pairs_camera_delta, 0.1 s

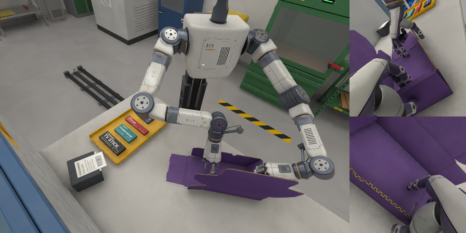R 178 210 846, -6 50 86, -6 86 -50, 81, tips 20 14 124, 23 103 125, 6 115 122, -10 40 66, -21 39 60. L 383 264 776, -29 61 74, 95 31 11, 20, tips 15 -30 123, 24 -66 125, 6 -66 124, -10 -43 56, -22 -41 51. Base. Camera 1663, 8 -66 -74

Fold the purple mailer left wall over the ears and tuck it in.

R: position x=+0 y=+3 z=+8 rotation rx=+2.3 ry=+0.1 rz=-0.2 grip=-3 index index_x=+0 index_y=+0 index_z=+0 middle middle_x=+1 middle_y=-4 middle_z=+2 ring ring_x=+0 ring_y=-1 ring_z=+0 little little_x=+0 little_y=+0 little_z=+0 | L: position x=-2 y=+9 z=+7 rotation rx=+0.0 ry=-0.8 rz=+1.4 grip=-7 thumb thumb_x=+1 thumb_y=-8 thumb_z=-1 index index_x=-1 index_y=+3 index_z=+0 middle middle_x=+0 middle_y=+2 middle_z=+0 ring ring_x=+0 ring_y=+2 ring_z=+8 little little_x=+1 little_y=+2 little_z=+7 | base forward=+0 left=+0 turn_left=+0.0
